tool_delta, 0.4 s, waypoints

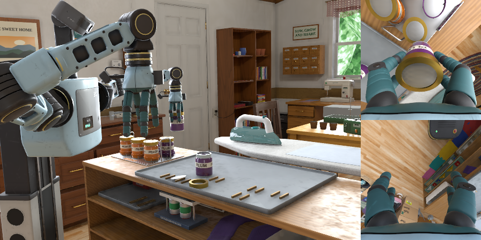R -91 127 824, 0 100 0, 12 0 99, 112, tips 19 -66 131, 19 66 131, -19 66 131, -19 -66 131. L -27 249 1804, 0 100 -1, 15 0 99, 50, tips 19 31 130, 19 -36 131, -19 -36 131, -19 32 131. Base. Camera 445, -1 14 99, 100 4 0

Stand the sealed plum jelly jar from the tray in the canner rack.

R500496502500500500500t500500500i500500500m500500500r500500500 L499496497500500500485t499474491i500543483m500543484r500460483 B439518569
